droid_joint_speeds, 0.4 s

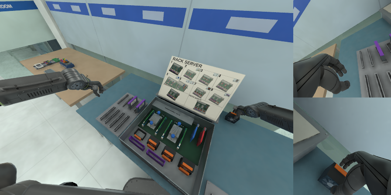R joints 84 62 -123 58 78 -25 48, 566 -576 56, 0 0 -100, 86 -52 0, 52, tips 12 7 104, 20 72 105, 6 71 105, -8 34 55, -18 33 50. L joints 113 69 -123 108 66 -49 50, 545 329 216, 0 0 -100, -100 0 0, 18, tips 13 -24 104, 20 -54 105, 6 -55 105, -8 -34 56, -18 -33 50. Torso joints 768. Base. Camera 134 6 633, 69 6 -72, 8 -100 0

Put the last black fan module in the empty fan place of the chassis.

[-0.05, -0.02, 0.01, -0.04, 0.02, 0.03, -0.01, 0.37, 0.000, 0.005, 0.000, 0.000, -0.002, 0.000, 0.000, -0.004, 0.000, 0.000, 0.000, 0.000, 0.000, 0.000, 0.000, 0.00, 0.00, 0.00, 0.00, 0.00, 0.00, 0.00, 0.78, 0.000, 0.000, 0.000, 0.000, 0.000, 0.000, 0.000, 0.000, 0.000, 0.000, 0.000, 0.000, 0.000, 0.000, 0.000, 0.000, 0.000, 0.000, 0.000]
